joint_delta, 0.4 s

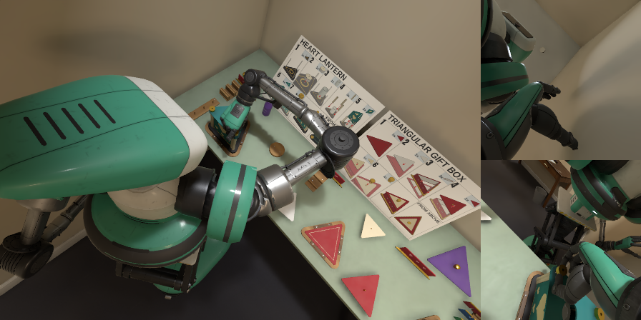R joints 105 53 -103 110 129 -91 -104, 345 -157 142, -2 0 -100, -92 38 2, 8, tips 18 30 107, 18 62 108, 6 45 64, -10 43 57, -22 41 52. L joints -54 14 1 132 20 87 -73, 223 305 240, 53 65 54, 3 62 -78, 96, tips 15 12 123, 21 -106 124, 4 -106 125, -13 -107 122, -28 -104 102. Torso joints 240. Base. Camera -99 -195 945, 40 0 -92, 22 -97 10

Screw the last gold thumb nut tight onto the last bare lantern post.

R489502497500489509493492t500503498i501495498m500500500r500500500l501499501 Lt500500500 B500500500
